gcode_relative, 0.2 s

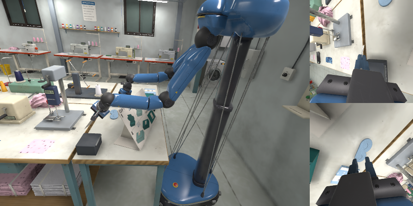R 656 53 946, 33 9 -94, 38 90 22, 24. L 655 381 987, 62 -22 -75, -78 -4 -63, 0. Base. Camera 92 1014 1487, 24 -86 -44, -95 -30 7

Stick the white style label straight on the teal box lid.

T1 G91 G1 X-2.1 Y5.1 Z2.7 A3.1 B1.7 C-10.0 S0.0
T2 G91 G1 X1.0 Y-45.8 Z-4.7 A3.6 B7.3 C0.4 S0.0
